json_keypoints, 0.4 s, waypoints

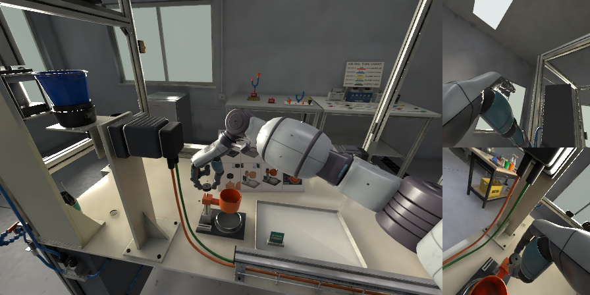R 735 158 184, -1 1 -100, -21 98 1, 15, tips 21 33 153, 23 82 154, 9 56 78. L 294 620 769, 93 27 -25, 0 -68 -73, 119, tips 21 14 152, 30 -130 154, 6 -130 154. Base. Head 10 27. Camera 230 16 600, 88 15 -45, 17 -98 0
{"right": {"points": [736.3, 157.0, 304.2, 739.1, 140.8, 184.1, 731.6, 175.2, 184.4], "thumb": [21.3, 33.0, 152.8], "index": [23.0, 81.6, 154.4], "middle": [8.8, 55.6, 78.3]}, "left": {"points": [182.5, 587.4, 799.5, 293.9, 571.9, 718.3, 294.2, 667.1, 819.6], "thumb": [21.4, 13.5, 151.9], "index": [29.9, -129.6, 153.6], "middle": [5.8, -130.1, 154.5]}, "base": [0.0, 0.0, 0.000], "head": [0.174, 0.472]}

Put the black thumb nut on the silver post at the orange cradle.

{"right": {"points": [736.6, 157.2, 294.4, 737.3, 148.3, 174.3, 733.1, 167.9, 174.5], "thumb": [22.3, 44.1, 150.2], "index": [24.2, 70.1, 151.6], "middle": [8.8, 55.6, 78.2]}, "left": {"points": [182.9, 587.7, 800.4, 294.1, 572.0, 719.0, 294.5, 667.7, 819.8], "index": [29.9, -129.5, 153.6]}, "base": [0.1, -0.2, 0.000]}
